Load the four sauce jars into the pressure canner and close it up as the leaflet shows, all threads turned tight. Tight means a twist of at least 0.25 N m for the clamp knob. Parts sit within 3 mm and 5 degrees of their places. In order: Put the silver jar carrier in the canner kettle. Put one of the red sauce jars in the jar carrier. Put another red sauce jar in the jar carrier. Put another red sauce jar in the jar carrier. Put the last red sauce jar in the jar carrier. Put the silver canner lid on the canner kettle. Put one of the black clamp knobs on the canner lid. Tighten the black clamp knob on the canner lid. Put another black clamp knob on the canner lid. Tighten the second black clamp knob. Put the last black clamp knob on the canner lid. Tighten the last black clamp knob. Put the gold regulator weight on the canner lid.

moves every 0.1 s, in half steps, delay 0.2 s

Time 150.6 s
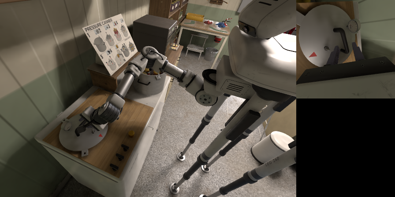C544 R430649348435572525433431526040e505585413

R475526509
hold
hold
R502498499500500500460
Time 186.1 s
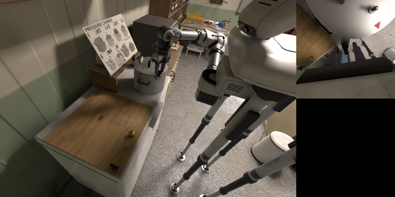C544 R525618429500600500573500569042e610573457

R489498518500484500500
R479498536500470500500
R486500546500462500500
R503500545500460500500
R519500537501460502500
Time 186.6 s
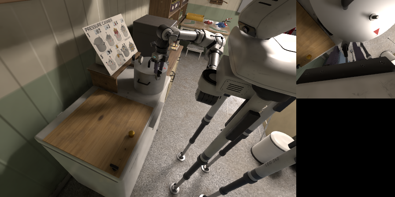C544 R523617433500600500565500576042e608575458

R528498527503460501500e530518498
R529500511502460499500e533498490
R530500498501460497500e527500492
R529500487500460500500e525502491
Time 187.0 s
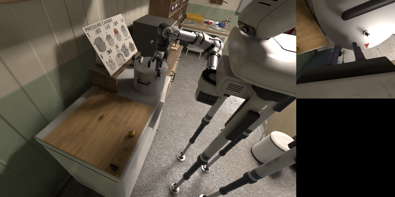C544 R525617440499600500541500591042e611581460

R526500479500460500500e525490487
R513500470500460500500e509486491
R495500460499460498500
R476500462499460498500
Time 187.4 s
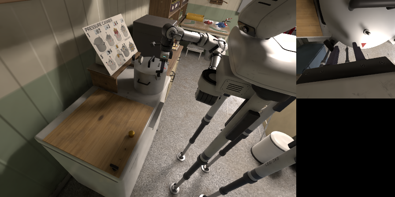C544 R531617438500600500514500599042e616580458

R463500471500460500500
R456500480498462501500
R452500487498462501500
R453502497500462500500
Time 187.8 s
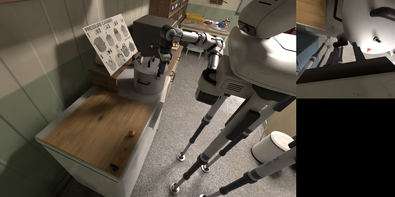C544 R527617432500600500485500599042e610580460

R456502509500460500500e459496506
R467500524500460500500e481486498
R475498533501462502500e494498501
R493500534501462502500e502516505
